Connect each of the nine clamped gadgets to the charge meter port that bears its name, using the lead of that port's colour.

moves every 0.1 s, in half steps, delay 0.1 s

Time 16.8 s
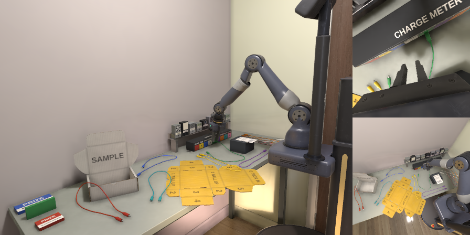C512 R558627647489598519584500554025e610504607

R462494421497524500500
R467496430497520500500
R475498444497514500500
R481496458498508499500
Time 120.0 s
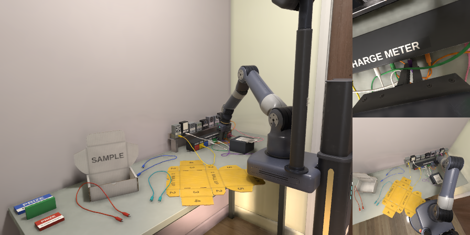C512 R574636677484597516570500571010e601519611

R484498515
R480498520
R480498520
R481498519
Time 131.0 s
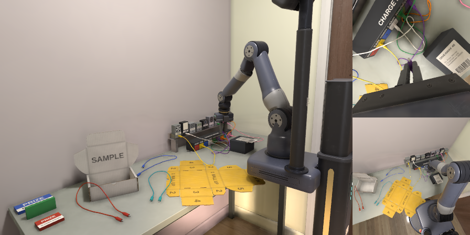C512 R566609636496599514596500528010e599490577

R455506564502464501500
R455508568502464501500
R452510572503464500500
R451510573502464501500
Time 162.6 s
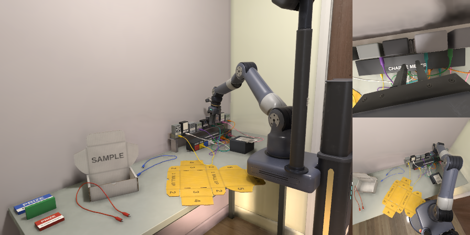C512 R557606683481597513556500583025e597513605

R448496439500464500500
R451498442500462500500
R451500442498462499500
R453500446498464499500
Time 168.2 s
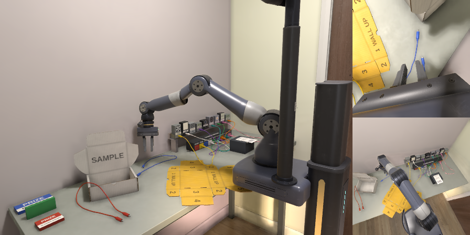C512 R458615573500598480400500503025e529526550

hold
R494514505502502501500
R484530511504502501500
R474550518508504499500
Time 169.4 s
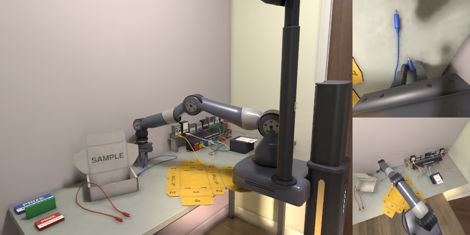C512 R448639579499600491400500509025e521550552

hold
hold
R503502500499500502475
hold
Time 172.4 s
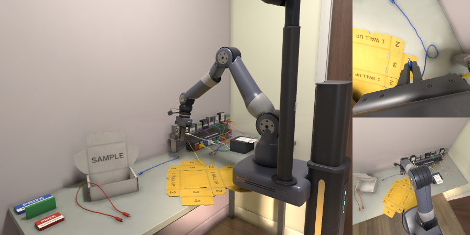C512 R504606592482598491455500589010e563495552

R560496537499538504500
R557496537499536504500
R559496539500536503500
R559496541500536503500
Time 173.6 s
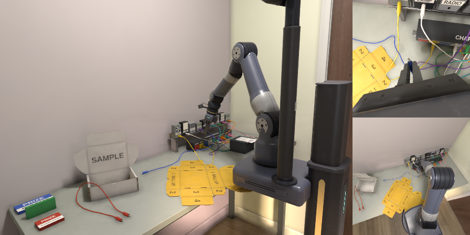C512 R543606623472595512541500591010e584491560

R562510564503536502500
R562510564503536502500
R557508557503530502500
R549506549502524501500
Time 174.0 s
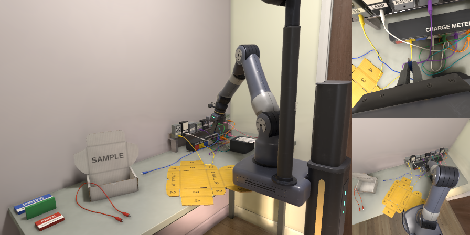C512 R556609636474594521563500577010e588494566

R537504537502514501500
R527502525500506500500
R514500511
hold
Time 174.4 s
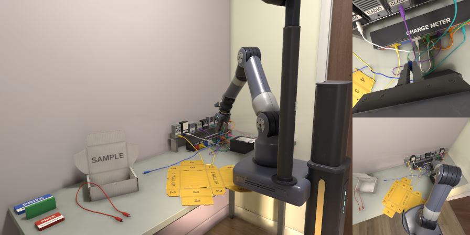C512 R563609643476594524570500571010e590496569

hold
hold
R500498500
R498500499
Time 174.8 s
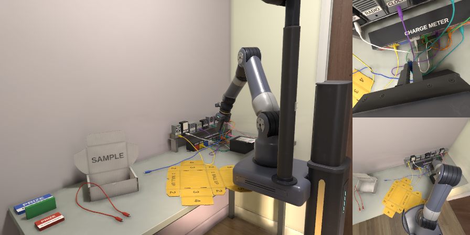C512 R564610644476594524570500571010e591496570

R491514496
R482530491
R472548487496500495500
R466560485490500490500
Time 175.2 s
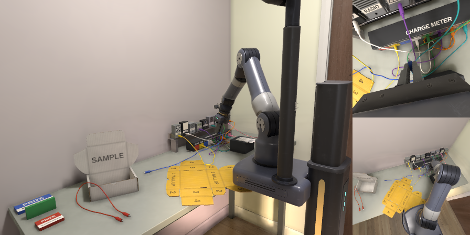C512 R562613643476594524570500571010e589497571

R469574492485500486500
R475578504485500484500
R485564524486500485500
R493544542488500489500
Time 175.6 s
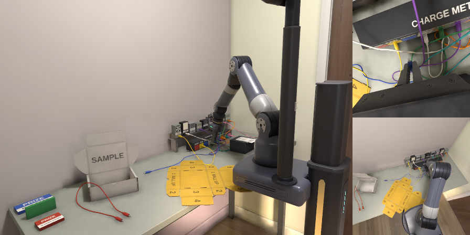C512 R555630642487598513570500571010e579511582

R491526543493500492500
R485514531
R488506516
hold
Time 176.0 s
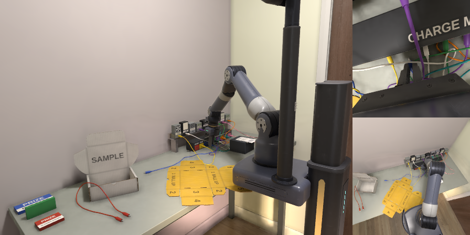C512 R552636650492599509570500571010e577519588

hold
hold
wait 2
R500498497
hold
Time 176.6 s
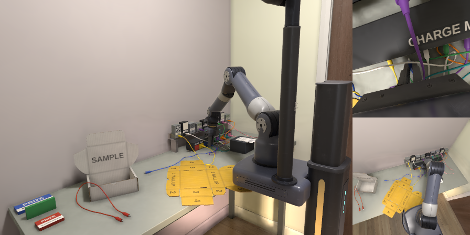C512 R552636651492599509570500571010e577519588

R498498499
hold
hold
R496498502
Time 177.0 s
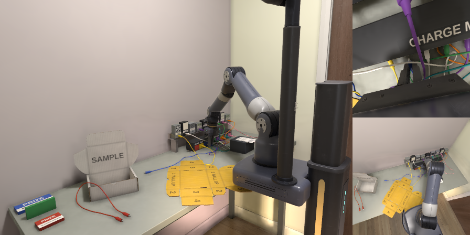C512 R552636651492599509570500571010e577519588

R491498506
R491498508
R491498508
R491500508
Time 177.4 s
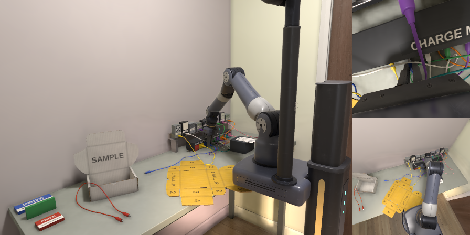C512 R550636652492599509570500571010e576520588

R491498508
R490498510
R485498514
R482498517
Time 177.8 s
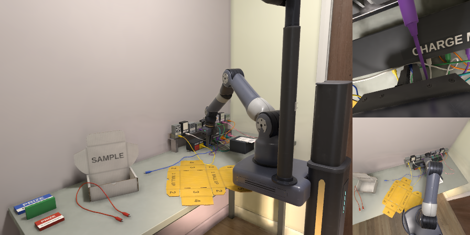C512 R548636654492599508570500571010e575522589

R481498518
R482498517
hold
hold
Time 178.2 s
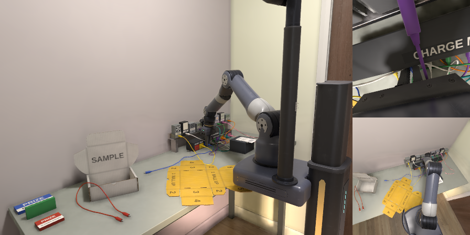C512 R548636654493600507570500571010e574524590

hold
R486500515
R495500506
R502500497
R505500494
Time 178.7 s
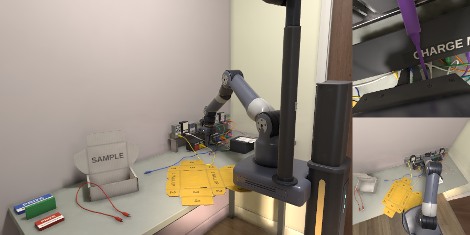C512 R548636654492599509570499571010e574522589

hold
hold
R504500495499500502515
hold
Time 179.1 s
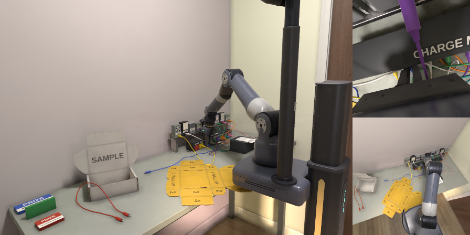C512 R548636654491599509570500571011e575522589

hold
hold
R501494498
R504478495
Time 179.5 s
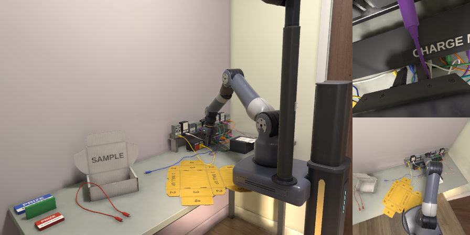C512 R548636654491599509570500571025e575522589

R506456492500498500500
R506434485500492500500
R501422476502486501500
R481426458503482502500
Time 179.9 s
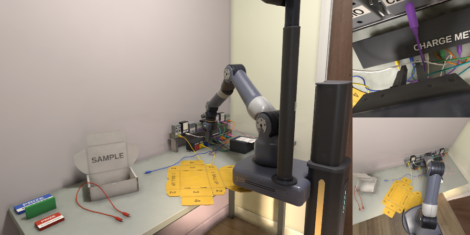C512 R549623651490599509566500575025e577513583

R458438439502480501500
R441462429500478503500
R430482426500476503500
R428496426502476504500
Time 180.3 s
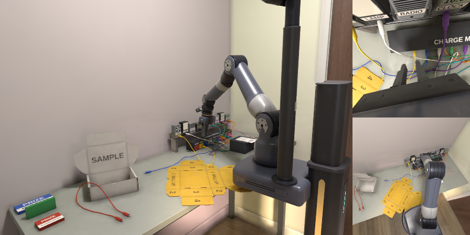C512 R539615639487599508555500584025e575505575

R428500426502474504500
R426498425502474504500
R426498425500474503500
R426498428499472504500
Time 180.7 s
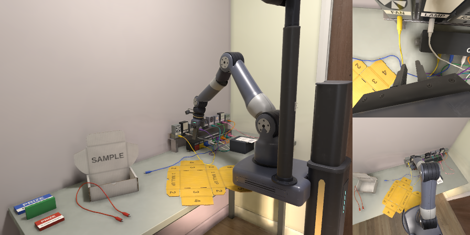C512 R520614621483598507535499593025e567500565

R428498426501472506500
R426498425501472506500
R426498425501472506500
R426500425499472504500
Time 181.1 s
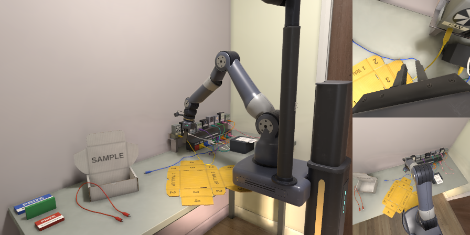C512 R504614605479598504515499599025e560500558

R429498425499472504500
R428498426499472504500
R428498426499472504500
R428498426499474504500
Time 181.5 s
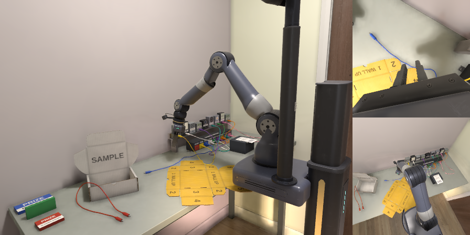C512 R488614589476597499494500600025e553501552

R427498424499474504500
R428498426499476504500
R428500426498476506500
R430508426498476506500
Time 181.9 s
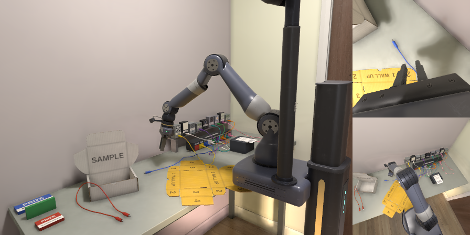C512 R473614575474596494477500597025e547503547

R434518431499478504500
R446530442499482504500
R463540460499486502500
R478540476499492502500
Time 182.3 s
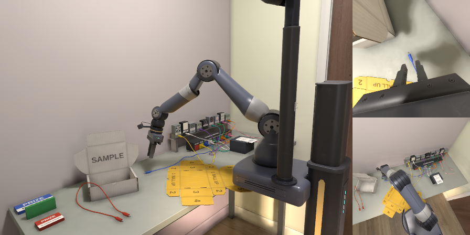C512 R459621560474596489462500592025e536512542

R491532488499496502500
R499516494
hold
hold
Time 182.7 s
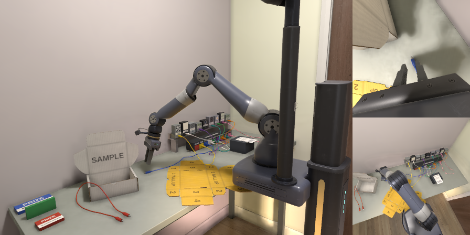C512 R457626558473596488460500592025e533515542

hold
hold
R503498502
R505498504
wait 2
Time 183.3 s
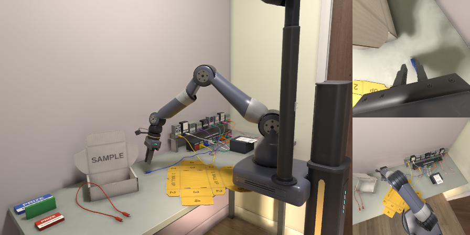C512 R457626559473596488460500592025e533515542

hold
R502512501500498500500
R500526503500494500500
R500540503502492501500
R502544501502490501500
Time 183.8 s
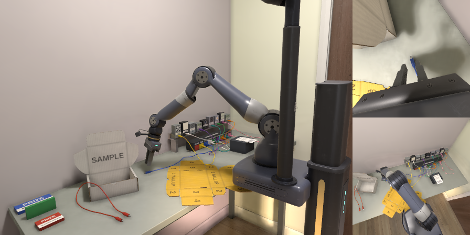C512 R457629559474596487458500591025e532517543

R503540500
R502530501
R503520500
R503516500
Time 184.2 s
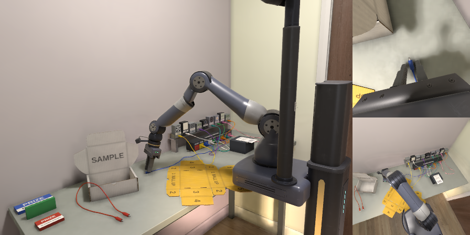C512 R457637559474596487454500589025e529522544

R503508500
hold
hold
R502502501500500500475
hold
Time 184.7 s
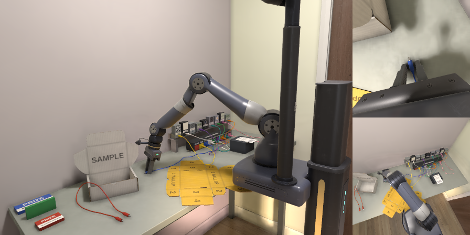C512 R457639559474596487454500589025e528523545

hold
hold
hold
hold
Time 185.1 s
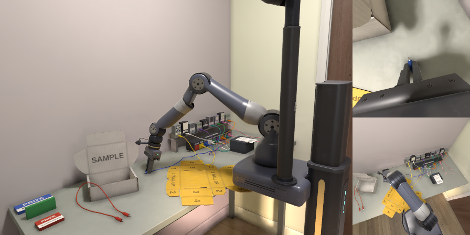C512 R457639559474596487454500589010e528523545

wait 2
R504480501
R509456502
R523430510499506502500
R542422521499512502500
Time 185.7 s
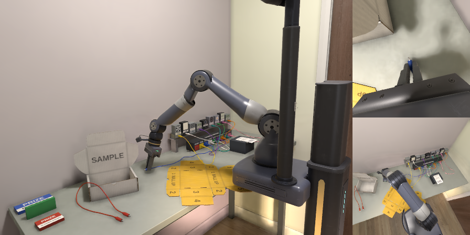C512 R458633560474596487454500589010e530520544

R557418530500518500500
R567426537500520500500
R574438548500520500500
R580450557500520500500
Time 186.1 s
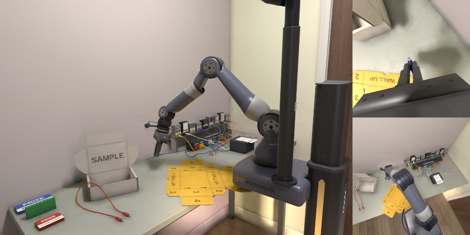C512 R471617567471595490467499594010e542506544

R581466565498522499500
R582476571500524500500
R581484572500524500500
R581486572500524500500
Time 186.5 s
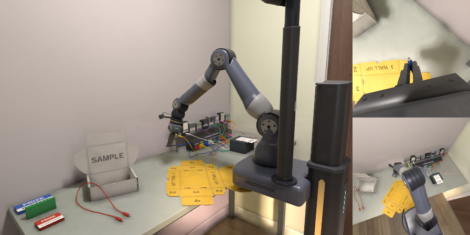C512 R488610581470595495483500599010e555497547

R581488575500526500500
R580488574500526500500
R580488574500526500500
R580488574500526500500
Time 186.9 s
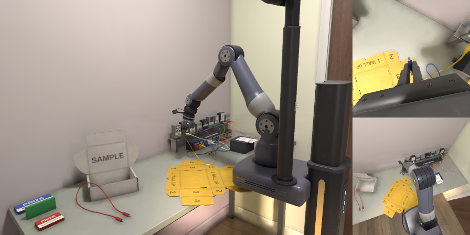C512 R507607599469595501505501600010e567493553

R578488576503526500500
R580490577503526500500
R577492577500526500500
R575494580500526500500
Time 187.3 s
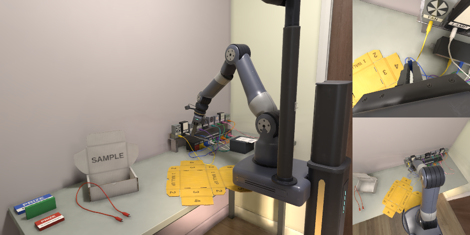C512 R524605616469595508524500597010e575493558

R574498582500526500500
R572500584502526501500
R568502583502524501500
R567502585500524500500
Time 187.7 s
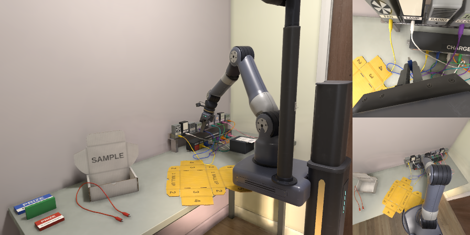C512 R540605634471595513542500591010e581496566

R566502586501524498500
R567504587503524500500
R563506587502522501500
R559508589500520500500
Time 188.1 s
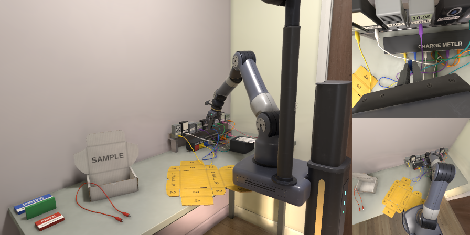C512 R552606651473595518556500583010e585500573

R545516593500520500500
R527524595503520500500
R500526584503516500500
R479522569502510501500
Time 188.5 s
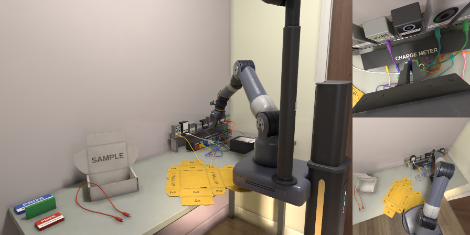C512 R560611673476595522568500573010e588514588

R471514549502506501500
R476506529
R487500510
hold
